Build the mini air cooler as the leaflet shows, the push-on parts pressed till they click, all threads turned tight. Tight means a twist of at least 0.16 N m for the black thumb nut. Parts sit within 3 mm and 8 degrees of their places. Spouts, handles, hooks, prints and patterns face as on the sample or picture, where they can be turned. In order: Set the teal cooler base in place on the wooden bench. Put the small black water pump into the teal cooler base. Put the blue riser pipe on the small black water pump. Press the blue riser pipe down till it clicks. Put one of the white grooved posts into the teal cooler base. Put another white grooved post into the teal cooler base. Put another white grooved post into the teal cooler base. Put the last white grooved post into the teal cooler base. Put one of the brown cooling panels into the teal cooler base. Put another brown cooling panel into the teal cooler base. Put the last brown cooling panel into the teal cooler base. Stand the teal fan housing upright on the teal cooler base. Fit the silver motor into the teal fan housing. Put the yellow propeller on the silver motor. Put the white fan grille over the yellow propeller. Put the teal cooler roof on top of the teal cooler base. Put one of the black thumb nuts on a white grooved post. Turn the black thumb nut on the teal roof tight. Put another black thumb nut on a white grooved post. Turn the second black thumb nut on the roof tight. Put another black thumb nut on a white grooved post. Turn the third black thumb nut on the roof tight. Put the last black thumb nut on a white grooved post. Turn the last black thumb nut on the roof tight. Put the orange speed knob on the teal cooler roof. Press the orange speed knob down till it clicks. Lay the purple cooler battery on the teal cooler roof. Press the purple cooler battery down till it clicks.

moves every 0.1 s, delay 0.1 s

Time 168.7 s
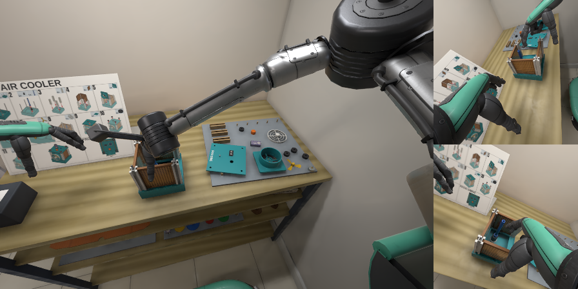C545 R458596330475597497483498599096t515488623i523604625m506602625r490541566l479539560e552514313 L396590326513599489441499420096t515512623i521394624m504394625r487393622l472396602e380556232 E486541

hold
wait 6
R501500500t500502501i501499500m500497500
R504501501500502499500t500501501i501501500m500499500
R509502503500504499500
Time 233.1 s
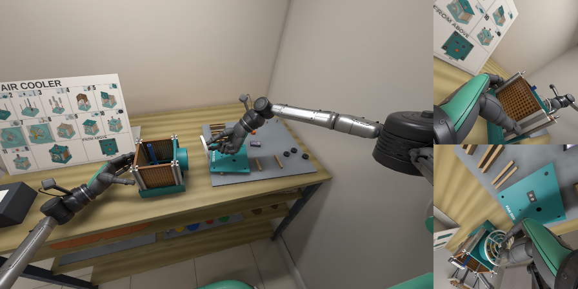C545 R497608357406513468510599510005t515534625i515562625m507545562r490542556l478541551e591552305 L434617340598501522522500402096t515514622i522393623m504392625r487392621l472395602e408595227 E486541

R475515487493506506500e492511501
R481516492496504504500
R487514495i502490497
R493510498499500500500
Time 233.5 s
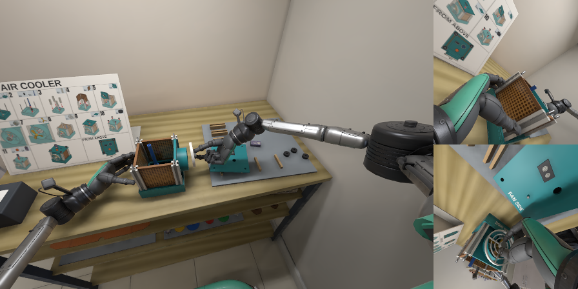C545 R486613352403501476502600499005t515534625i515563625m507545562r490543556l478541551e588557305 L434617340598501522522500402096t515514622i522393623m504392625r487392621l472395602e408595227 E486541

hold
R499501500
hold
hold
R501499498501502500500
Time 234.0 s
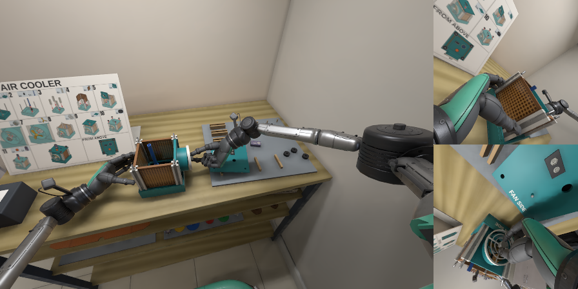C545 R484616351403501475502600498005t515534625i516563625m507545562r490543556l478541551e586559306 L434617340598501522522500402096t515514622i522393623m504392625r487392621l472395602e407595227 E486541

R502499497502503501500
R503500496502503501500
R503500496502503502500
hold
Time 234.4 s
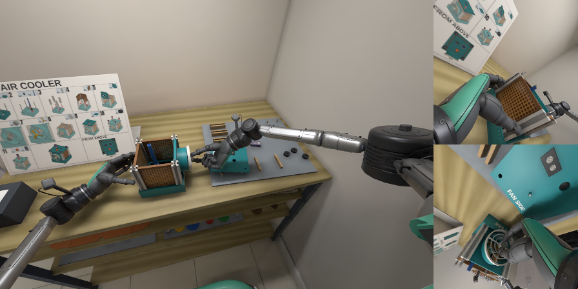C545 R485616351402501478501600499005t515534625i516563625m507545562r490543556l478541551e588558305 L434617340598501522522500402096t515514622i522393623m504392625r487392621l472395602e408595227 E486541

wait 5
R500500500
hold
hold
R499500499
